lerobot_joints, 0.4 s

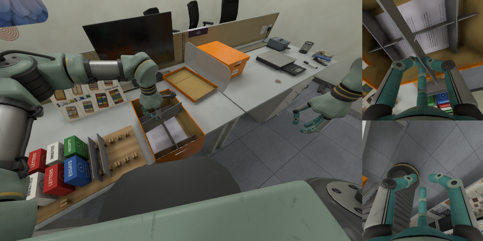R joints 56 101 -53 112 -119 112 -53, 291 -545 230, -2 1 -100, -86 -50 1, 28, tips 0 -22 147, 19 11 147, -19 11 147. L joints 99 18 -103 97 -109 95 -102, 478 40 181, -4 0 -100, -86 -51 4, 0, tips 0 9 146, 6 -4 145, -5 -4 146. Torso joints 347. Base. Head -10 52. Camera 99 -16 624, 60 -10 -79, -17 -98 0
{"right_j1.pos": 55.8, "right_j2.pos": 100.6, "right_j3.pos": -52.9, "right_j4.pos": 111.9, "right_j5.pos": -119.0, "right_j6.pos": 111.7, "right_j7.pos": -53.3, "right_grip.pos": 20, "right_thumb_x.pos": 0.0, "right_thumb_y.pos": -22.1, "right_thumb_z.pos": 146.8, "right_index_x.pos": 19.2, "right_index_y.pos": 10.9, "right_index_z.pos": 146.6, "right_middle_x.pos": -19.2, "right_middle_y.pos": 11.0, "right_middle_z.pos": 146.6, "left_j1.pos": 98.6, "left_j2.pos": 18.2, "left_j3.pos": -102.7, "left_j4.pos": 96.9, "left_j5.pos": -109.4, "left_j6.pos": 94.9, "left_j7.pos": -101.6, "left_grip.pos": 0, "left_thumb_x.pos": 0.0, "left_thumb_y.pos": 9.1, "left_thumb_z.pos": 146.4, "left_index_x.pos": 6.1, "left_index_y.pos": -4.4, "left_index_z.pos": 145.1, "left_middle_x.pos": -5.1, "left_middle_y.pos": -4.4, "left_middle_z.pos": 145.7, "t1.pos": 347.1, "forward.pos": 0.0, "left.pos": 0.0, "turn_left.pos": 0.0, "pan.pos": -10.0, "tilt.pos": 52.0}

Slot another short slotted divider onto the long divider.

{"right_j1.pos": 55.8, "right_j2.pos": 100.6, "right_j3.pos": -53.0, "right_j4.pos": 111.9, "right_j5.pos": -119.0, "right_j6.pos": 111.7, "right_j7.pos": -53.2, "right_grip.pos": 20, "right_thumb_x.pos": 0.0, "right_thumb_y.pos": -21.5, "right_thumb_z.pos": 146.8, "right_index_x.pos": 19.2, "right_index_y.pos": 11.0, "right_index_z.pos": 146.5, "right_middle_x.pos": -19.5, "right_middle_y.pos": 11.2, "right_middle_z.pos": 146.6, "left_j1.pos": 93.3, "left_j2.pos": 17.5, "left_j3.pos": -105.5, "left_j4.pos": 95.5, "left_j5.pos": -112.6, "left_j6.pos": 90.1, "left_j7.pos": -103.0, "left_grip.pos": 4, "left_thumb_x.pos": 0.0, "left_thumb_y.pos": -6.6, "left_thumb_z.pos": 137.4, "left_index_x.pos": -10.8, "left_index_y.pos": 5.9, "left_index_z.pos": 133.1, "left_middle_x.pos": 12.6, "left_middle_y.pos": 7.1, "left_middle_z.pos": 132.7, "t1.pos": 347.1, "forward.pos": 0.0, "left.pos": 0.0, "turn_left.pos": 0.0, "pan.pos": -10.0, "tilt.pos": 52.0}
